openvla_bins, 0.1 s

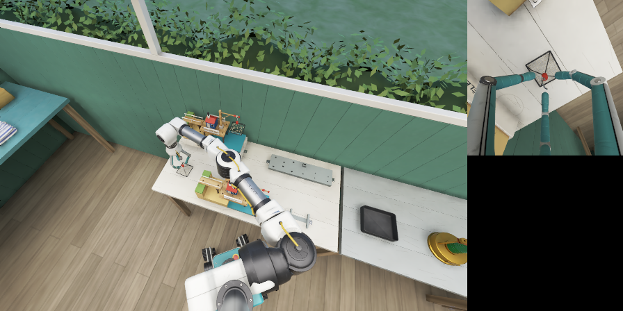R -323 45 1139, 0 51 86, -99 10 -5, 44, tips 0 -28 200, 24 14 200, -24 14 200. Base. Camera 1103, 0 -51 -86

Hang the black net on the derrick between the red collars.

128 131 133 128 128 128 64 128 128 128 128 128 128 128 128 128 128 128 128
